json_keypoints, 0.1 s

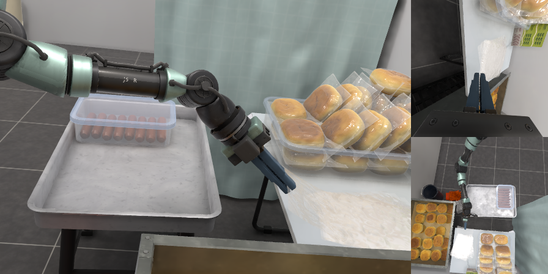R 638 -89 462, 75 -8 -66, 65 -7 75, 2. Camera 425 -703 845, 8 90 -44, 99 -3 11
{"arm": {"points": [548.0, -79.4, 540.5, 630.9, -88.1, 453.5, 645.0, -89.6, 469.8]}}

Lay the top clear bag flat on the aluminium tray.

{"arm": {"points": [543.7, -78.5, 592.3, 627.1, -87.0, 505.9, 640.3, -88.4, 521.1]}}
